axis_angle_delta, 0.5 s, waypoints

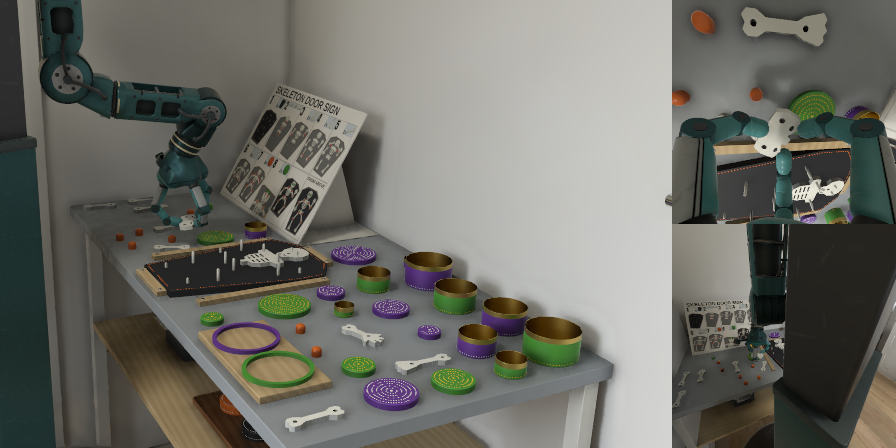R 286 -93 43, 17 -7 -98, 69 -70 17, 35, tips 0 -27 136, 22 13 136, -22 12 136. Base. Camera -854 -1375 593, 74 60 -30, 63 -77 4

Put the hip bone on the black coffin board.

position: -2.9 -12.3 -0.1; rotation: -0.27 0.33 0.91 18.3; gripper: 2.0; thumb: 0.0 0.3 -0.1; index: -0.2 -0.2 -0.2; middle: 0.1 -0.2 -0.1
base: 0.0 0.0 0.0
